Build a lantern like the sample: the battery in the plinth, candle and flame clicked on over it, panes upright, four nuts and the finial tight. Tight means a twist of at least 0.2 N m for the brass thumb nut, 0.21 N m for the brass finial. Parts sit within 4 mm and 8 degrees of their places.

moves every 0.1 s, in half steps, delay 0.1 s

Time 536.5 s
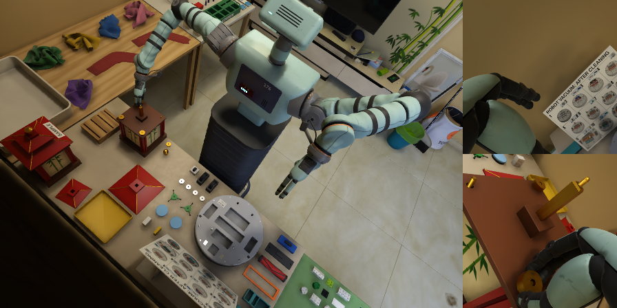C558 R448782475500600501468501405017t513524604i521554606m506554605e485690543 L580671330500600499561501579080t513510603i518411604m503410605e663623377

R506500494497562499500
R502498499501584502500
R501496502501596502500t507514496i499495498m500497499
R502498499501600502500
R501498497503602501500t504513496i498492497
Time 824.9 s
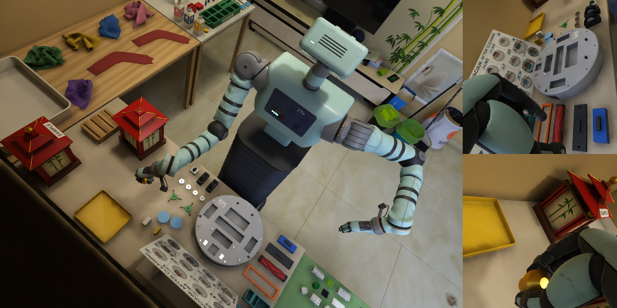C558 R470774366500600500401500517017t513523606i518554606m504553605e541742419 L675747319500600500600500504018t513482604i513440606m505463563e730694381

hold
hold
R498494501
hold
R496490505500498500500
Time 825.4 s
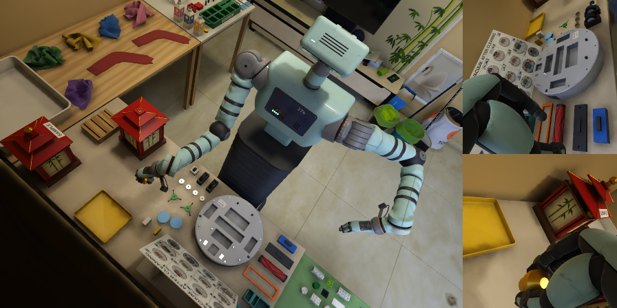C558 R470775366500600500401500517017t513523606i518554606m504553605e542742418 L675747319500600500600500504018t513482604i513440606m505463563e730695381

R495480510501494497500e489504509
R492470517501490497500e481508519
R488462522501488497500e478506521
R487454527501484494500e472504523
R486448530501482494500e465502527
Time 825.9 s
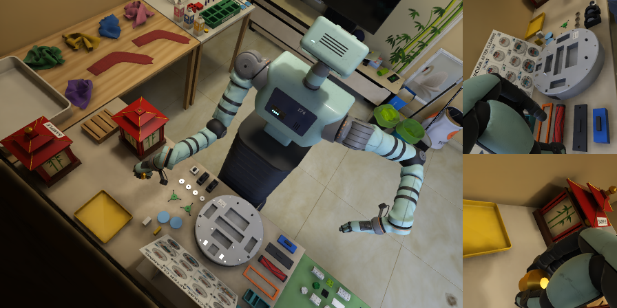C558 R468768369502600501400502508017t513523606i518554606m504553605e538743421 L675747319500600500600500504018t513482604i513440606m505463563e730695381

R483446532501482494500e460500530
R482448538500480493500e457496532
R482454542500478493500e457496537
R482460550502476492500e459498543
R481466555502476492500e467498538
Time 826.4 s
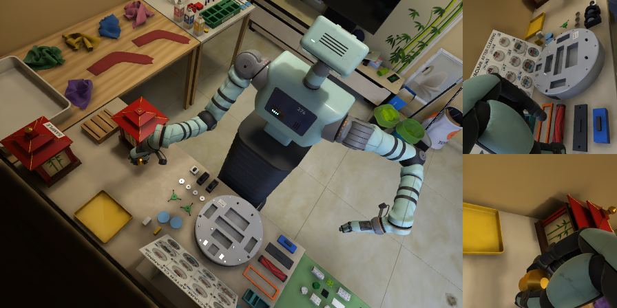C558 R463754381508600503401508486017t514523606i518554606m504553605e525743433 L675747319500600500600500504018t513482604i513440606m505463563e730695381

R480472558500476493500
R484478560500476493500
R485482562503476493500
R483486563503476493500
R485494562502478492500
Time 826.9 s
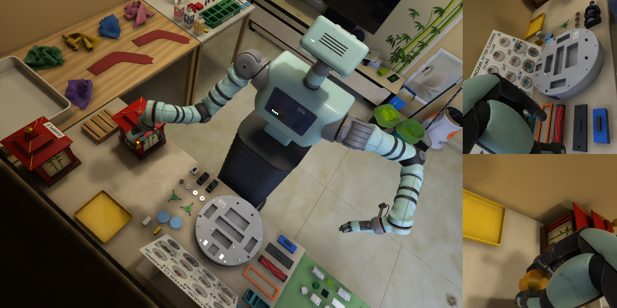C558 R459749397513599507408514463017t514523606i518554606m504553605e521743442 L675747319500600500600500504018t513482604i513440606m505463563e730695381

R485496562500478493500
R485496562501478494500
R485496562503478493500
R486498564503478493500
R486500564501478494500
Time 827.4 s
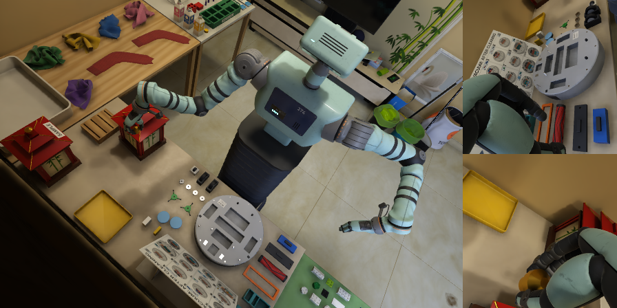C558 R456749413517598511418520446017t514523606i518554606m504553605e518743449 L675747319500600500600500504018t513482604i513440606m505463563e730695381

R488498562501480494500
R490498563503480493500
R489498561503480493500
R489500561501482494500
R492502562501484494500e491488560
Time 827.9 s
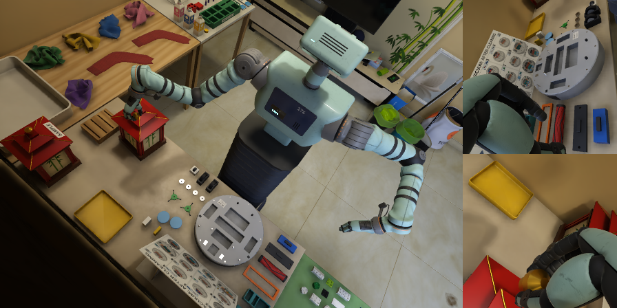C558 R452749432519597516433525430017t514523606i518554606m504553605e514741461 L675747319500600500600500504018t513482604i513440606m505463563e730695381

R496502560501486494500e493484571
R496502557501488497500
R498506549501490497500
R499510536501494497500
R500512522502496499500 L499498498
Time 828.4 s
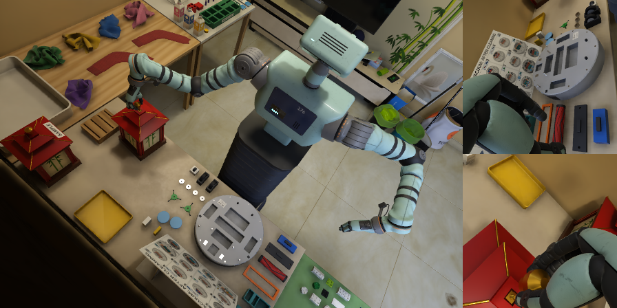C558 R452752446521596519442528424017t514523606i518554606m504553605e514739474 L675747320500600500600500504018t513482604i513440606m505463563e730695381

R498514508500498500500
R498512501
R500506500
L500498500
hold
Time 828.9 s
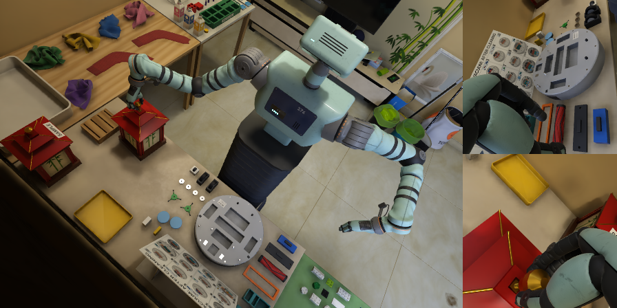C558 R451755448521596519442528423017t514523606i518554606m504553605e515740474 L675747319500600500600500504018t513482604i513440606m505463563e730695381

hold
hold
hold
R500496496
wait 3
R501500502500500504500
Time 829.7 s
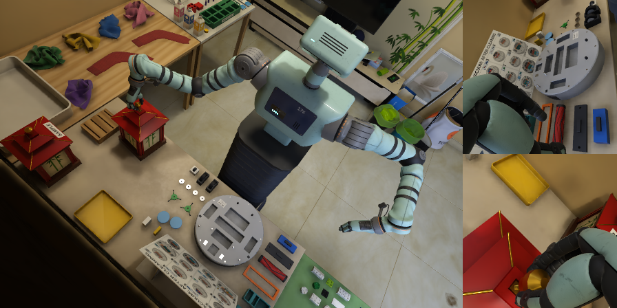C558 R451754447521596519442528423017t514523606i518554606m504553605e515740474 L675747319500600500600500504018t513482604i513440606m505463563e730695381

R504502502503500508500
R507502503504500510500
R507502503503500508500e515514493
R503500501
hold
